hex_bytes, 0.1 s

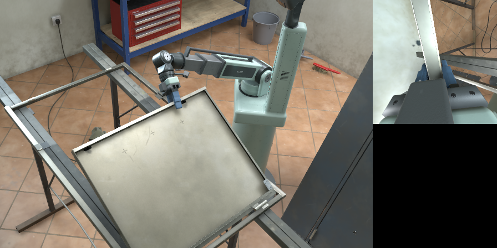R 10 1154 1385, 31 63 -71, -40 77 50, 34. Camera 2320, 3 67 74, 100 -5 0

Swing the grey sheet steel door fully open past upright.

80A6DD7C67D980C7E5AF8
